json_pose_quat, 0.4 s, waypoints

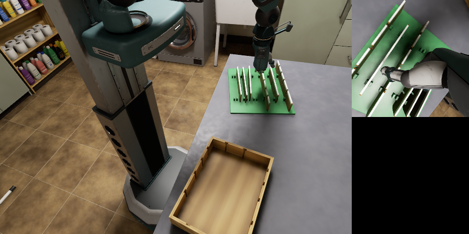R 357 382 98, -20 56 -80, 25 -76 -60, 0, tips 66 39 115, 21 55 125, 5 40 64. Base. Camera 557 -426 671, -45 51 -73, 82 56 -11
{"arm": {"position": [0.357, 0.382, 0.098], "rotation": [0.309, -0.937, -0.154, 0.056], "gripper": 0.000, "thumb": [0.066, 0.039, 0.115], "index": [0.021, 0.055, 0.125], "middle": [0.005, 0.040, 0.064]}, "base": [0.000, 0.000, 0.000]}

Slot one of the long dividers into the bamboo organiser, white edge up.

{"arm": {"position": [0.360, 0.386, 0.089], "rotation": [0.314, -0.935, -0.158, 0.052], "thumb": [0.065, 0.039, 0.114]}, "base": [0.000, 0.000, 0.001]}
